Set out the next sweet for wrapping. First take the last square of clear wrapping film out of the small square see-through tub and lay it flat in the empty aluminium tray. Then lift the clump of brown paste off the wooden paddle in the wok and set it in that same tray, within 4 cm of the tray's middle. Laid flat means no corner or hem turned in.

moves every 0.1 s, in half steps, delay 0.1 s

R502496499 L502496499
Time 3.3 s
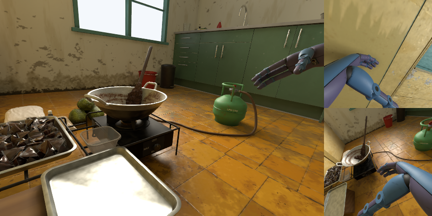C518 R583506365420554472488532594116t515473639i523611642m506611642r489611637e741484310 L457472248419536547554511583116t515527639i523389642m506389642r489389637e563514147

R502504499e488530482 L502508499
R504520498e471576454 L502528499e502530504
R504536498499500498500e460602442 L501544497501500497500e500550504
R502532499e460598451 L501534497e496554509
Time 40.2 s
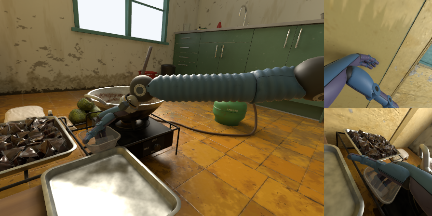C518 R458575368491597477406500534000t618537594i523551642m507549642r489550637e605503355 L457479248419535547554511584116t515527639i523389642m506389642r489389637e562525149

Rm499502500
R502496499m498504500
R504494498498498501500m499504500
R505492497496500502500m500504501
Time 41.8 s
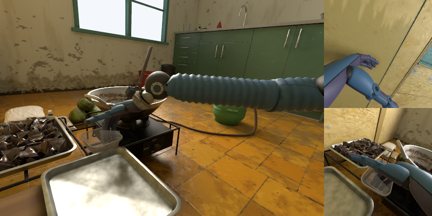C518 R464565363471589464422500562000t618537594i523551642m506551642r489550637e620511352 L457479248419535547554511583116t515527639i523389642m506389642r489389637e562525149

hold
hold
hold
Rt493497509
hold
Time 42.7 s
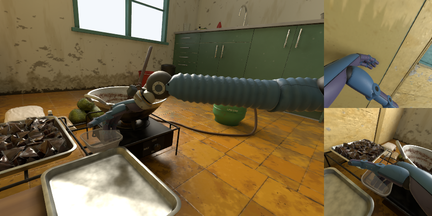C518 R464565363471588463422500562003t606532609i523551642m506551642r489550637e621511352 L457479248419535547554511584116t515527639i523389642m506389642r489389637e562525149

Rt492496508
Rt492497508
Rt491497507
Rt491497507
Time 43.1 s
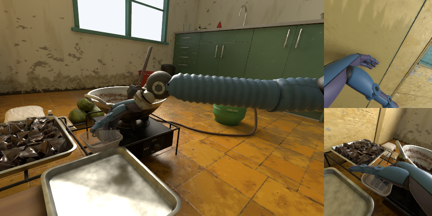C518 R464565363471588463422500562008t596528619i523551642m506551642r489550637e621511352 L457479248419535547554511584116t515527639i523389642m506389642r489389637e562525149

Rt491497507
Rt491498506
Rt490498506
Rt490498506
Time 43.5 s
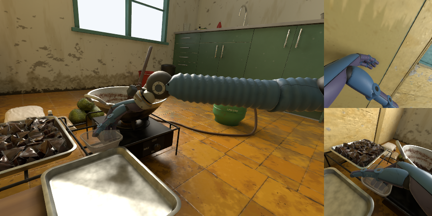C518 R464565363471588463422500562011t584524627i523551642m506551642r489550637e621511352 L457479248419535547554511584116t515527639i523389642m506389642r489389637e562525149

Rt490498506
Rt490498505
Rt489499505
Rt489499504
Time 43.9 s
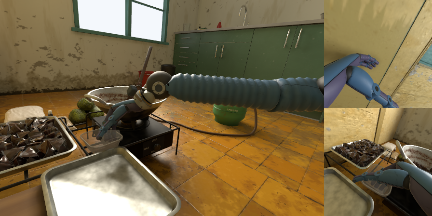C518 R464565363471588463422500562013t570522634i523551642m506551642r489550637e621511352 L457479248419535547554511584116t515527639i523389642m506389642r489389637e562525149

Rt489499504
Rt489499504
Rt489499504
Rt489499503
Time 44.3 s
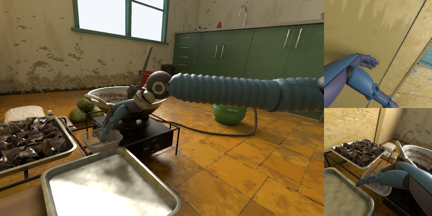C518 R464565363471588463422500562014t556521640i523551642m506551642r489550637e621511352 L457479248419535547554511584116t515527639i523389642m506389642r489389637e562525149

Rt489500503
Rt489500502
Rt489500502
Rt489500502
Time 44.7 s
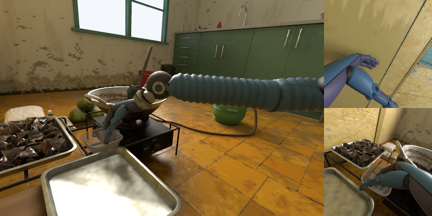C518 R464565363471588463422500562015t542521643i523551642m506551642r489550637e621511352 L457479248419535547554511584116t515527639i523389642m506389642r489389637e562525149

Rt489501501
Rt488501501
Rt488501500
hold
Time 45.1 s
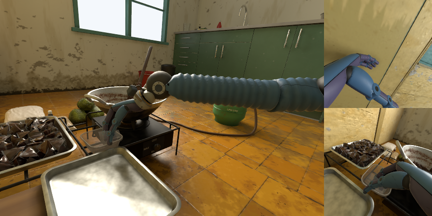C518 R464565363471588463422500562013t527522645i523551642m506551642r489550637e621511352 L457479248419535547554511584116t515527639i523389642m506389642r489389637e562525149

Rt496500500
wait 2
Rt500516499
Rt500516499
hold
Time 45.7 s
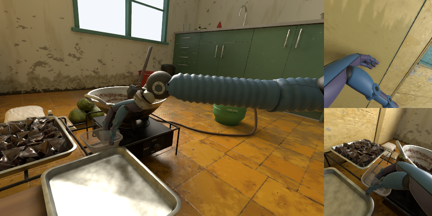C518 R464565363471588463422500562006t523530644i523551642m506551642r489550637e621511352 L457479248419535547554511584116t515527639i523389642m506389642r489389637e562525149

hold
hold
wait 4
R500488500
R500480500
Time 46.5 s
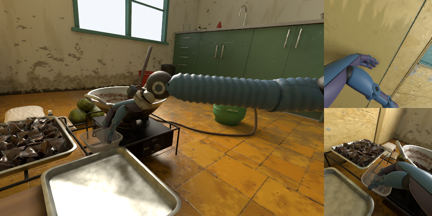C518 R464565363471588463422500562000t523536644i523552643m506551642r489550637e621511353 L457479248419535547554511584116t515527639i523389642m506389642r489389637e562525149

R503468496504500503500
R504460491511500503500
R510450481521502505500
R514444472529502507500
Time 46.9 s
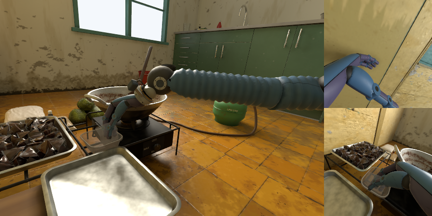C518 R464558363469590468422495562000t523536644i523552643m506551642r489550637e623511353 L457479248419535547554511584116t515527639i523389642m506389642r489389637e562525149

R515448474528502510500
R512460480523502508500e516510491
R506476490e505504497
R503488496504500500500
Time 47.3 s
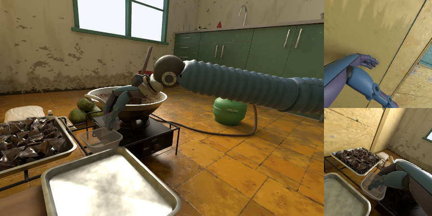C518 R467550359463592485424479561000t523536644i523552643m506551642r489550637e628513352 L457479248419535547554511584116t515527639i523389642m506389642r489389637e562525149

hold
hold
hold
R500496500
R501498490504500503500
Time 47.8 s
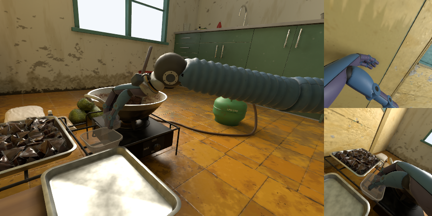C518 R467549359464592486424479561000t523536644i523552643m506551642r489550637e628513352 L457479248419535547554511584116t515527639i523389642m506389642r489389637e562525149

R506498469509498509500
R514500445517496514500
R518504424524496519500
R522508413529496521500
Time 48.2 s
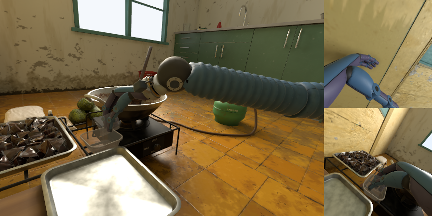C518 R468550351457590493424469557000t523536644i523552643m506551642r489550637e633521343 L457479248419535547554511584116t515527639i523389642m506389642r489389637e562525149

R522508411530496522500
R521510412527496522500e538562398
R520518410521498518500e534554398
R519526417513498511500e528546403
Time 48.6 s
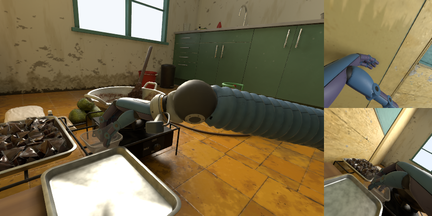C518 R472552334444583509429447547000t523537644i523552643m506551642r489550637e642533323 L457479248419535547554511584116t515527639i523389642m506389642r489389637e562525149

R518536431507500505500e521536416
R515540451e516524437
R513540470e513516457
R514538483e512512468
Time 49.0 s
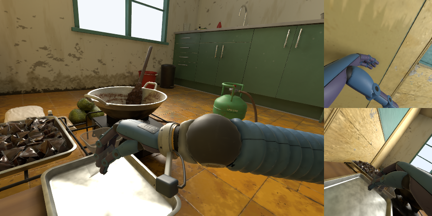C518 R475560321441580513431442544000t523536644i523552643m506551642r489550637e646539310 L457479248419535547554511584116t515527639i523389642m506389642r489389637e562525149

R513534491e513510473
R512526493e510508476
R512520493e510504481
R510516493e508504485
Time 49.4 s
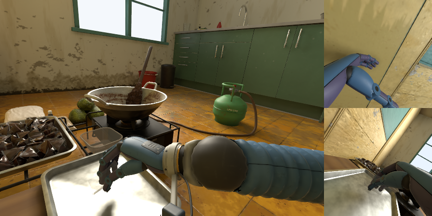C518 R478567319441580513431442544000t523537644i523552643m506551642r489550637e649540305 L457479248419535547554511584116t515527639i523389642m506389642r489389637e562525149

R506508494e504504486
R505504497e502502492
Re500500496
hold
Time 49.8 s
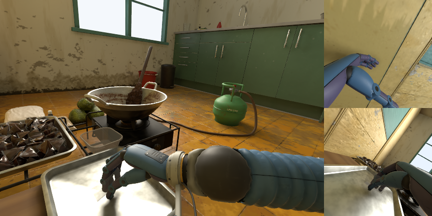C518 R479570318441580513431442544000t523536644i523552643m506551642r489550637e650541303 L457479248419535547554511584116t515527639i523389642m506389642r489389637e562525149

hold
R497492499497502486500t491495500r500502500
R495490498494504472500t490491500i500503499m500504500r500506500
R496488500492504464500t490486500i500507499m500507500r500509500
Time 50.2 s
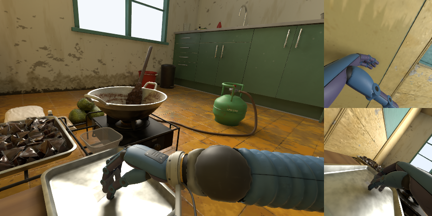C518 R479569318447584512428448546001t518535644i523551643m506551642r489551637e646539310 L457479248419536547554511584116t515527639i523389642m506389642r489389637e562524149

R499492498492504464500t498488501i500510500m500510500r500510500
R496490497492504464500t500484500i500511500m500511500r500511500
R495490498492504464500t501482500i500510500m500511500r500511500
R495490498492504464500t501479498i500511500m500511500r500511500e434484529
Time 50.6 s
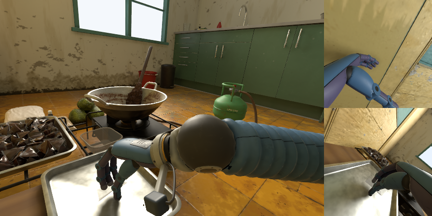C518 R480569318471595508419471551027t514521645i523563642m506563642r489564637e635535318 L457479248419536547554511584116t515527639i523389642m506389642r489389637e562525149

R497490499493504465500t501479497i500511500m500511500r500511500
R499490498495502473500t501482497i500511500m500511500r500511500
R502490495495500482500t500492499i500511500m500511500r500511500
R506492494497500490500t500496499i500511500m500511500r500511500
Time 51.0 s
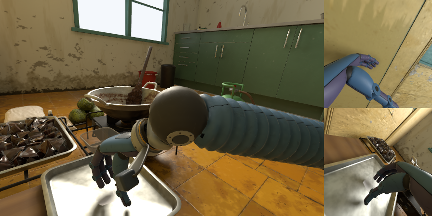C518 R480568317492600504416491553064t515498642i523577642m506577642r489578637e625533321 L457479248419535547554511584116t515527639i523389642m506389642r489389637e562525149

R509494495t500497499i500511500m500511500r500511500
R509494495499500498500t500493499i500511500m500511500r500511500
R509490495t500492502i500508500m500508500r500508500
R513472491506500508500m500505500
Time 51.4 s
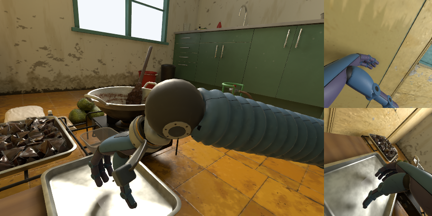C518 R482568316496600502416495553083t515492642i523591642m506591642r489592637e626533322 L457479248419535547554511584116t515527639i523389642m506389642r489389637e562525149

R517454489513500520500
R518444488517500527500
R517446489516500525500
R512458489513500520500
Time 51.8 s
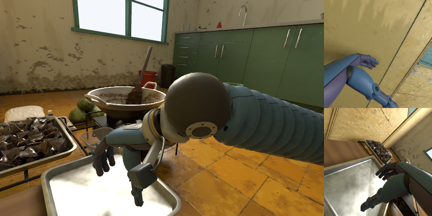C518 R485559314482598511417479552090t515489644i523594642m506594642r489594637e634534321 L457479248419535547554511583116t515527639i523389642m506389642r489389637e562525149

R508472494509500513500
R503484496504500507500
R502492499
hold
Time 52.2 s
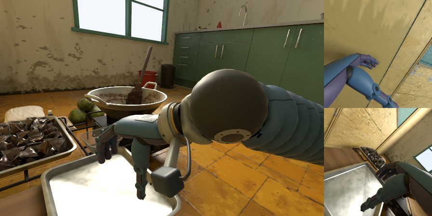C518 R486554314474595516420469551090t515488644i523594642m506594642r489594637e637535320 L457479248419535547554511584116t515527639i523389642m506389642r489389637e562525149

hold
hold
R496486522504500500500e493490522
R494476548506498499500
R490464574508496498500
